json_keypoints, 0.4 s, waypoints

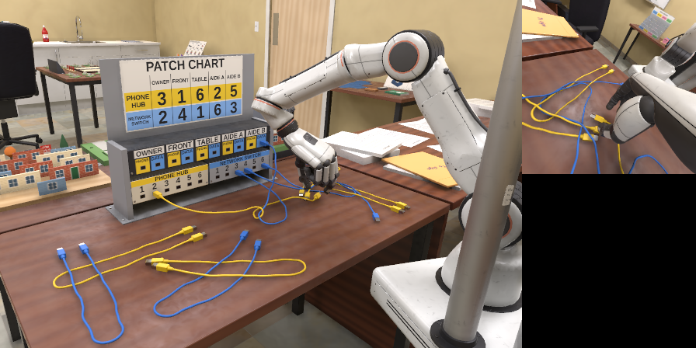R 526 181 48, 15 -13 -98, -67 -74 0, 22, tips 21 36 176, 22 97 178, 9 61 105, -14 57 94, -31 55 85. Base. Camera -505 655 508, 90 -26 -36, -27 -96 2
{"arm": {"points": [508.2, 197.2, 165.5, 539.7, 196.7, 47.8, 511.5, 165.4, 47.9], "thumb": [21.5, 36.0, 176.4], "index": [21.6, 97.4, 177.9], "middle": [8.9, 61.3, 105.2], "ring": [-13.9, 57.3, 94.3], "little": [-30.7, 55.1, 84.7]}, "base": [0.0, 0.0, 0.000]}

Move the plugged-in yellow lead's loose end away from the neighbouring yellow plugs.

{"arm": {"points": [526.1, 171.9, 158.7, 554.0, 169.2, 40.9, 534.5, 144.4, 41.1], "thumb": [21.7, 42.7, 176.4], "index": [21.8, 88.3, 178.0], "middle": [9.2, 61.7, 104.8], "ring": [-14.0, 57.7, 93.8], "little": [-30.4, 55.1, 84.9]}, "base": [0.2, 0.2, 0.000]}
